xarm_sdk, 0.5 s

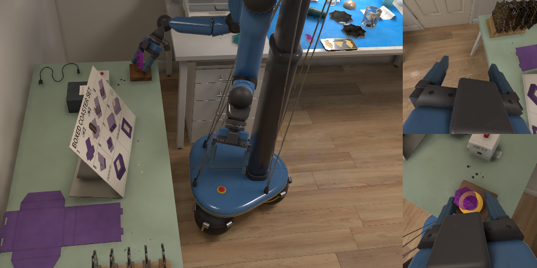R 496 -142 57, 52 44 -73, 64 -76 0, 68. L 188 623 240, 18 65 -74, 96 -26 0, 94. Base. Camera 391 1483 1288, -9 -69 -72, -100 6 6
right.set_servo_cartesian([496.2, -142.0, 57.1, -179.8, -42.7, 40.0])
right.set_gripper_position(612)
left.set_servo_cartesian([187.9, 623.1, 240.4, -179.9, -42.0, 74.7])
left.set_gripper_position(850)
base.move(0.0, 0.0, 0.0)

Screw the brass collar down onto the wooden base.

right.set_servo_cartesian([494.6, -140.4, 57.9, -179.9, -42.9, 91.9])
left.set_servo_cartesian([188.5, 623.1, 240.3, -179.8, -42.0, 74.6])
base.move(-0.1, -0.1, 0.0)
